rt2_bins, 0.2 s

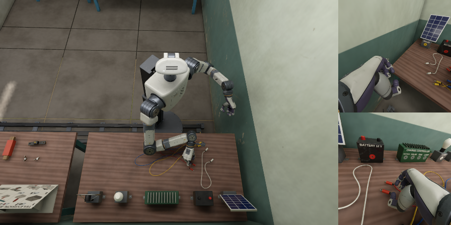R 479 -238 39, 46 -8 -88, 9 -99 13, 11, tips 18 28 106, 18 65 108, 6 44 74, -10 40 66, -21 39 60. L 463 195 179, 2 -62 -78, -100 -4 0, 11, tips 17 -29 106, 18 -65 108, 6 -43 74, -10 -40 66, -22 -39 60. Base. Camera 458 -576 1518, -23 34 -91, 78 62 4

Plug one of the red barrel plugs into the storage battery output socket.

0 138 126 115 126 128 129 225 128 128 128 128 128 128 128 128 128 128 128 128 128 128 128 128 128 128 128 128 128 226 128 128 128 128 128 128 128 128 128 128 128 128 128 128 128 128 128 128
